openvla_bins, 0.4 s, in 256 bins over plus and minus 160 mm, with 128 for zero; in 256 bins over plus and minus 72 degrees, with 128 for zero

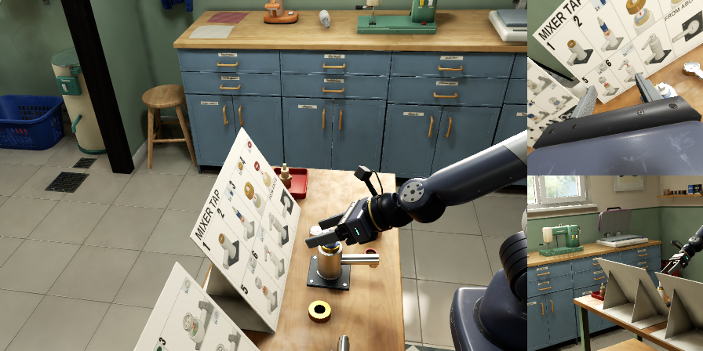R 115 120 961, -77 34 54, 42 -36 83, 71. Camera 1649, -6 -82 -58

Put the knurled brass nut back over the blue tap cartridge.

126 142 119 127 114 102 165
